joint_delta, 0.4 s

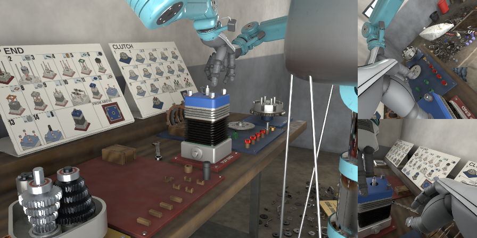R joints 50 4 -28 35 79 -71 -54, 515 -29 210, -32 39 -86, 52 84 19, 21, tips 15 29 125, 21 65 125, 4 65 125. L joints 41 36 -62 107 57 -58 -10, 392 65 226, 0 -1 -100, -38 92 -1, 71, tips 15 12 123, 15 -104 124, 6 -44 74. Torso joints 513. Base. Camera -312 704 340, 80 -55 -23, -57 -82 -1

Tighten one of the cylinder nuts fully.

R500500500500500500500499t501501500i500500500m500500500 L501513499501524505469478t500483500i500513501m500500500 B500500500
